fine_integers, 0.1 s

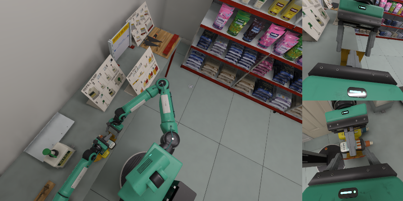R 456 -75 950, -2 64 -77, 100 2 0, 79. L 457 -63 942, 2 -94 -35, -100 -3 1, 0. Base. Camera 145 34 2143, 18 -41 -90, -80 -59 10
45610,-7541,95033,-17978,-18362,-6428,7907,45725,-6300,94188,14911,-14461,10311,0,0,0,0

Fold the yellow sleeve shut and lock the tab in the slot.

45610,-7550,94986,-17968,-18357,-6412,7624,45748,-5839,94424,15020,-14667,10080,145,-1,-7,2
